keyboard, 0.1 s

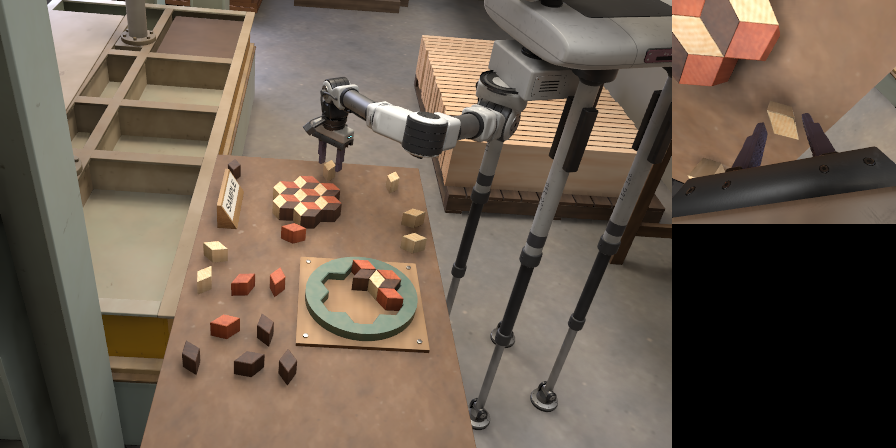R 68 974 1603, 0 100 0, -78 0 63, 50. Base. Camera 1020, 5 59 80, 100 -9 0

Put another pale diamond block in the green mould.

> x40
